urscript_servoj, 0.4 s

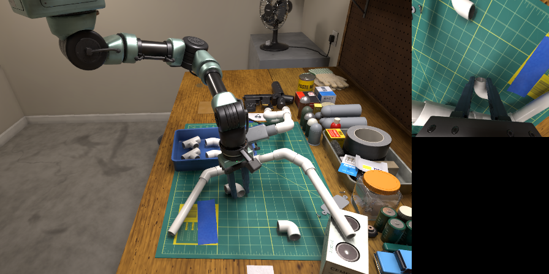R joints 7 78 107 109 114 80 -11, 253 -344 25, 11 -4 -99, -93 34 -12, 26. Torso joints 683. Camera -163 -708 563, 54 64 -54, 74 -67 -5
servoj([0.1219, 1.3649, 1.8602, 1.9081, 1.9874, 1.3913, -0.1955])
rq_move(171)
set_torso([0.683])

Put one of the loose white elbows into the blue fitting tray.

servoj([0.1110, 1.4593, 1.7397, 2.0564, 1.8675, 1.5027, -0.2784])
rq_move(255)
